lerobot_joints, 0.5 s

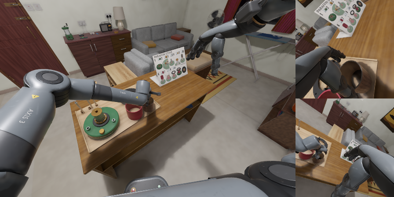R joints 37 91 6 114 -83 91 -157, 439 -244 486, 0 0 -100, 97 25 0, 96, tips 17 -13 122, 29 106 123, 6 107 125, -18 107 121. L joints 90 29 -107 89 50 -47 91, 626 -72 122, -1 1 -100, -97 23 1, 96, tips 17 13 122, 29 -106 123, 6 -107 125, -13 -40 67. Torso joints 703. Camera 129 -10 658, 68 -8 -73, -12 -99 0
{"right_j1.pos": 36.8, "right_j2.pos": 91.1, "right_j3.pos": 5.8, "right_j4.pos": 113.7, "right_j5.pos": -82.9, "right_j6.pos": 90.6, "right_j7.pos": -157.3, "right_grip.pos": 100, "right_thumb_x.pos": 16.8, "right_thumb_y.pos": -12.7, "right_thumb_z.pos": 121.9, "right_index_x.pos": 29.1, "right_index_y.pos": 106.0, "right_index_z.pos": 123.5, "right_middle_x.pos": 5.6, "right_middle_y.pos": 107.0, "right_middle_z.pos": 124.6, "right_ring_x.pos": -18.0, "right_ring_y.pos": 106.8, "right_ring_z.pos": 121.1, "left_j1.pos": 90.3, "left_j2.pos": 28.6, "left_j3.pos": -107.1, "left_j4.pos": 88.6, "left_j5.pos": 49.5, "left_j6.pos": -47.4, "left_j7.pos": 91.1, "left_grip.pos": 100, "left_thumb_x.pos": 16.8, "left_thumb_y.pos": 12.6, "left_thumb_z.pos": 121.9, "left_index_x.pos": 29.1, "left_index_y.pos": -106.2, "left_index_z.pos": 123.4, "left_middle_x.pos": 5.6, "left_middle_y.pos": -107.0, "left_middle_z.pos": 124.8, "left_ring_x.pos": -13.1, "left_ring_y.pos": -40.3, "left_ring_z.pos": 66.5, "t1.pos": 703.1}

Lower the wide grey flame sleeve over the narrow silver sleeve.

{"right_j1.pos": 36.7, "right_j2.pos": 91.1, "right_j3.pos": 5.9, "right_j4.pos": 113.7, "right_j5.pos": -82.9, "right_j6.pos": 90.6, "right_j7.pos": -157.3, "right_grip.pos": 100, "right_thumb_x.pos": 16.8, "right_thumb_y.pos": -12.7, "right_thumb_z.pos": 121.9, "right_index_x.pos": 29.1, "right_index_y.pos": 105.9, "right_index_z.pos": 123.5, "right_middle_x.pos": 5.6, "right_middle_y.pos": 107.0, "right_middle_z.pos": 124.6, "right_ring_x.pos": -18.0, "right_ring_y.pos": 106.8, "right_ring_z.pos": 121.1, "left_j1.pos": 87.7, "left_j2.pos": 26.9, "left_j3.pos": -107.7, "left_j4.pos": 86.3, "left_j5.pos": 46.6, "left_j6.pos": -46.9, "left_j7.pos": 92.7, "left_grip.pos": 100, "left_thumb_x.pos": 17.0, "left_thumb_y.pos": 12.2, "left_thumb_z.pos": 122.2, "left_index_x.pos": 29.5, "left_index_y.pos": -106.1, "left_index_z.pos": 123.4, "left_middle_x.pos": 5.6, "left_middle_y.pos": -107.0, "left_middle_z.pos": 125.2, "left_ring_x.pos": -13.1, "left_ring_y.pos": -40.3, "left_ring_z.pos": 66.7, "t1.pos": 703.2}
